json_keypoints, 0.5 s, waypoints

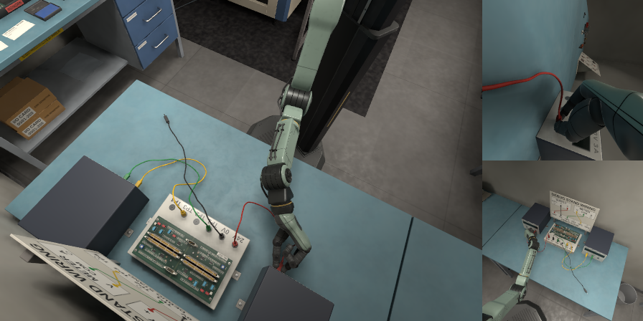R 573 556 49, 72 44 -53, -52 85 0, 0, tips 21 45 148, 22 69 151, 8 54 77, -14 52 68. Base. Camera 717 510 816, -26 -36 -90, -86 51 4
{"arm": {"points": [485.9, 502.5, 112.5, 578.1, 547.2, 49.2, 567.6, 564.2, 49.2], "thumb": [20.7, 44.8, 148.0], "index": [21.9, 69.2, 151.2], "middle": [8.4, 53.5, 76.5], "ring": [-14.0, 51.8, 67.9]}, "base": [0.0, 0.0, 0.000]}

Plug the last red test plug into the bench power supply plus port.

{"arm": {"points": [497.5, 507.3, 110.1, 590.0, 551.8, 47.1, 579.6, 568.8, 47.1], "thumb": [23.5, 74.4, 135.4], "index": [27.9, 36.1, 135.2], "middle": [8.4, 54.5, 75.5], "ring": [-14.0, 51.8, 67.7]}, "base": [0.1, 0.0, 0.000]}
